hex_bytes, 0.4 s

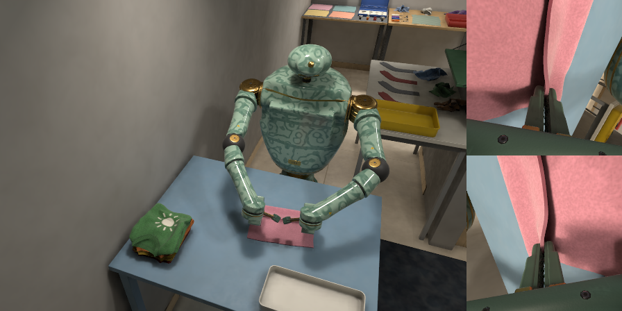R 90 1045 1002, 15 74 65, -16 67 -72, 4. L 285 1044 957, 14 74 66, 15 -67 72, 4. Base. Camera 1072, -1 60 80, 100 2 0

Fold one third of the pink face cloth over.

7FC8257E47A97FB804F198017D87E8831800800F1A800800800
